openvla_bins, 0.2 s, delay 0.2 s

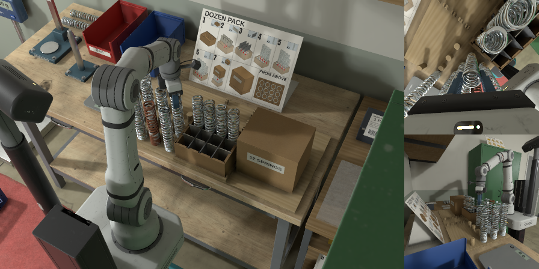R -96 -118 1539, 5 64 77, 28 73 -63, 40. Base. Camera 1300, -5 -64 -77

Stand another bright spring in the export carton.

127 109 103 129 130 127 73 128 128 128
